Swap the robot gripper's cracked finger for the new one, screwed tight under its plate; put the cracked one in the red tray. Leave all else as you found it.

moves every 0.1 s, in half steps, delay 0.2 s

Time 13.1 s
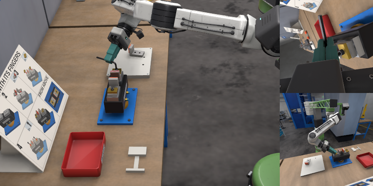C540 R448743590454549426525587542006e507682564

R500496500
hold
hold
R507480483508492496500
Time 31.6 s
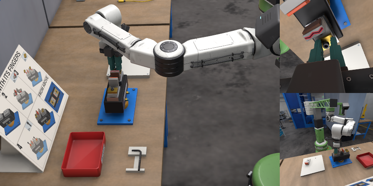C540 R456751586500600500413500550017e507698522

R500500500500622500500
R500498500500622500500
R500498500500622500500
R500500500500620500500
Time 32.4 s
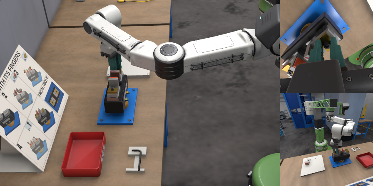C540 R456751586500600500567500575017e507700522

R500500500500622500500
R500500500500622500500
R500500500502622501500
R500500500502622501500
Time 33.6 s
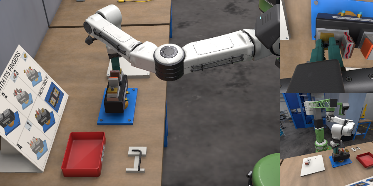C540 R456751586500600500519500402012e507702522

R500498500500490500500
R500498500500450500500
R500498500500406500500
R500498500500384500500
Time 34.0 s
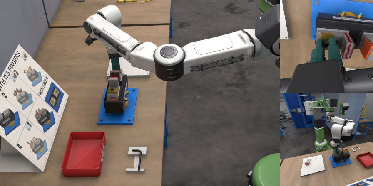C540 R456751586500600500526500403012e507702522

R500498500500380500500
R499498502500378500500
R499498502500378500500
R499498502500378500500e497434490
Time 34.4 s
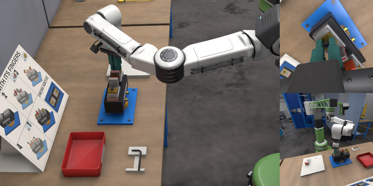C540 R456751586500600500589500454012e507705522

R499498502500378503500
R498498499499376502500
R499498502500378500500
R499498502500378500500
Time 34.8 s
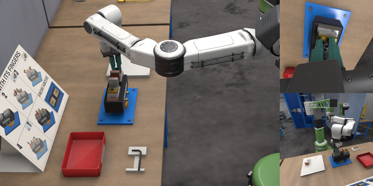C540 R456751586500600500591500541012e507698521

R499498502502378501500
R497498500502378501500
R497498500500380500500
R497498500500378500500
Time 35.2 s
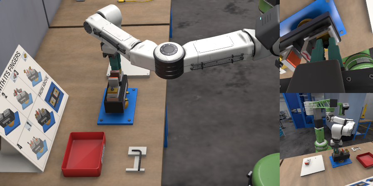C540 R456751586500600500526500597012e507700522

R497498500500378503500
R497498500500378503500
R497498500500378500500
R497498500500378500500
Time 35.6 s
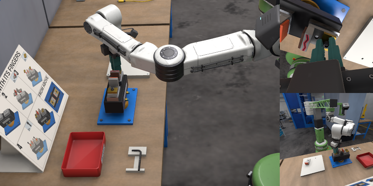C540 R456751586500600500441500581012e507703522

R497498500500378503500
R498498499500378503500e498432489
R498498499502386501510
R498498499500426500505
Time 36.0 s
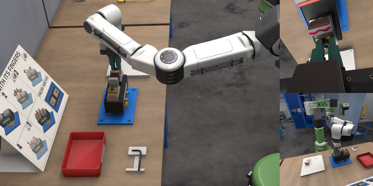C540 R456751586500600500400500505012e507706523

hold
Re500488497
hold
hold
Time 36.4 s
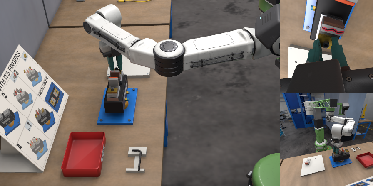C540 R456751586500600500407500463022e507698522

hold
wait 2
R500498500500548500500
R500498500500598500500
R500500500500620500500
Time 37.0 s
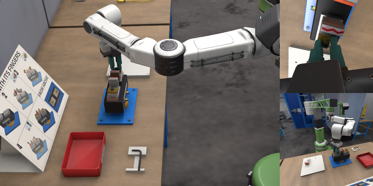C540 R456751586500600500406500467017e507697522

R502500501500622500500
R502500501500622500500
R500500500500622500500
R501500498500622500500
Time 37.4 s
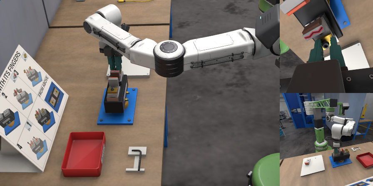C540 R456751586500600500413500550017e507698522

R501500498500620500500
R500498500500620500500
R499498502500622500500
R500498500499622502500
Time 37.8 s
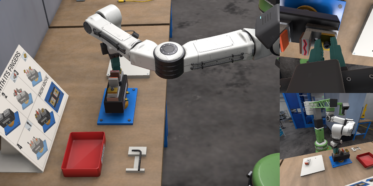C540 R456751586500600500484500599017e507700522

R500500500499622502500
R500500500500622500500
R502500501500622500500
R503500500500620500500
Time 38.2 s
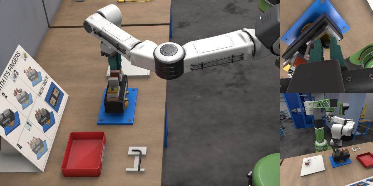C540 R456751586500600500567500574017e507700522

R500498500500620500500
R500498500500622500500
R500500500500622500500
R500500500500622500500
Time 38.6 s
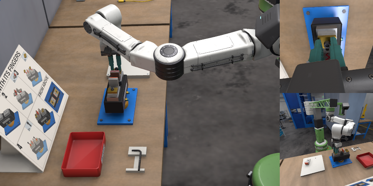C540 R456751586500600500600500495017e507701522

R500500500500622500500
R502498501499622502500
R500498500500612500483
R500498500500572500500
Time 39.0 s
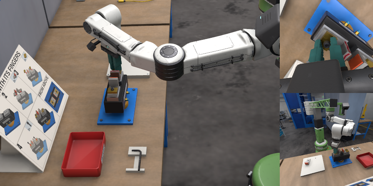C540 R456751586500600500559500419017e507702522

Re501450491
hold
R500500500500500500500
hold
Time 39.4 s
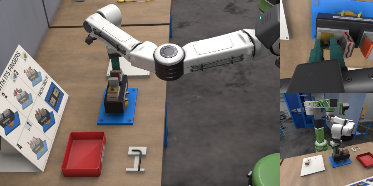C540 R456751586500600500520500402013e507702522

R500500500502492501500
R500500500502450501500
R500500500500406500500
R500500500500384500500
